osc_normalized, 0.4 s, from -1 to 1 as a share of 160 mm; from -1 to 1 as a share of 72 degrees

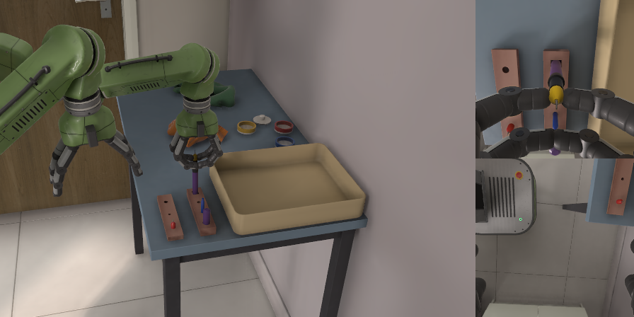R 299 -98 234, 7 12 -99, 100 4 7, 126, tips 18 -74 147, 18 74 147, -18 74 147, -18 -74 147. L 543 53 115, 0 0 -100, 99 -10 0, 6, tips 19 12 130, 18 -10 130, -18 -5 129, -18 6 129. Base. Camera 222 -947 789, 33 78 -53, 93 -36 5

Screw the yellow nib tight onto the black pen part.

[-0.002, -0.001, 0.001, 0.000, 0.000, 0.000, -1.00, 0.000, 0.000, 0.000, 0.000, 0.000, 0.000, 0.000, 0.000, 0.000, 0.000, 0.000, 0.000, -0.039, 0.014, 0.000, 0.000, -0.001, -0.279, 0.86, 0.001, 0.060, 0.023, 0.000, -0.078, 0.040, 0.000, -0.070, 0.036, 0.000, 0.068, 0.031, 0.000, 0.000, 0.000]
